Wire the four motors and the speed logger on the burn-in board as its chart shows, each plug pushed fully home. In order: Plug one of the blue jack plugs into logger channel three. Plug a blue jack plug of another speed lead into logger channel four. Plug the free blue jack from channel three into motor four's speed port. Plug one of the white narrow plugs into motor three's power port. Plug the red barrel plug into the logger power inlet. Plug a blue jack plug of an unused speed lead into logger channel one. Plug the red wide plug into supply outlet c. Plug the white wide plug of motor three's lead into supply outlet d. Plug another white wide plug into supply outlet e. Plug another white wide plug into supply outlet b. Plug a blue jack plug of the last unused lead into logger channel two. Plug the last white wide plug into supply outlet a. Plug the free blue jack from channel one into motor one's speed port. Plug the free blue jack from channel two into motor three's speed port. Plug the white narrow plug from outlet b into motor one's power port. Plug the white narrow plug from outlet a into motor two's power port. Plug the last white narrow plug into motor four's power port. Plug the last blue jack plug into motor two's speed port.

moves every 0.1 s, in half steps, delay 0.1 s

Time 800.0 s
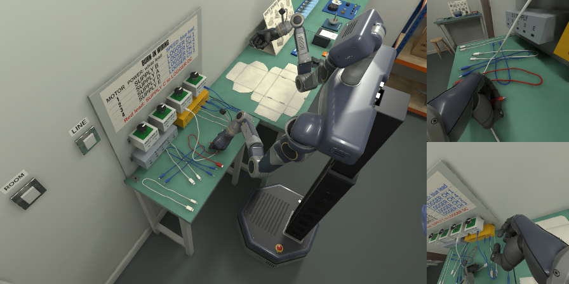C554 R557711548446548431433526570006t517532606i518563608m506543574r490540566l479539560e626740520 L506804465459588526552499585000t515466607i518445610m507455562r490457556l478458551e558753400

L501492497t500505501i500496499
L501484497t500507500i499490500m500501502r500501502l500500501
L501476497t501509501i499488500m500501506r500501504l501502503
L502474499t502504499i499491499m499500507l501502506
L507478500m499500506r500501506l501501503
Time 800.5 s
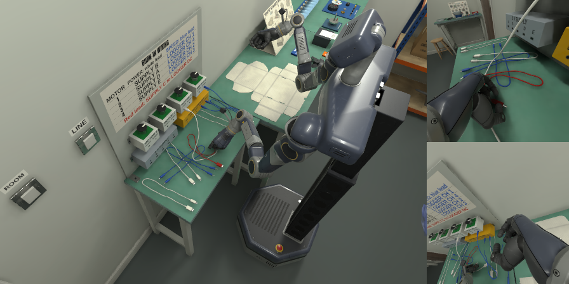C554 R557711548446548431433526570006t517532606i518563608m506543574r490540566l479539560e626740520 L506801465459588526552499585013t515474607i518435609m507456565r490458558l478459552e558753400

L512484500m500500506r500500504l500500502
L509492499r500499503l500500502
Lr500500502
hold
Ll500500502
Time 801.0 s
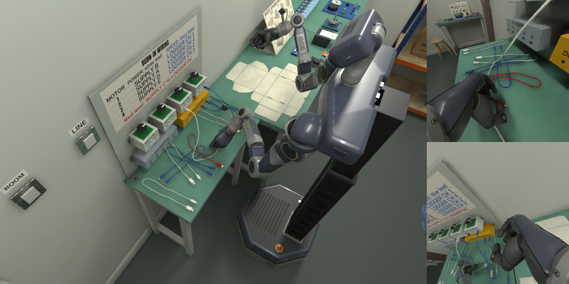C554 R557711548446548431433526570006t517532606i518563608m506543574r490540566l479539560e626740520 L507797465459588526552499585016t517475606i517431608m507456574r490459564l478460558e558753400

L501498497500502500500r500501501
L501494497500508500500l501500501
L501492497500518500500r500501501
L502496496500530500500l501501500e508510463
L501498495500540500500
L501500495500546500500
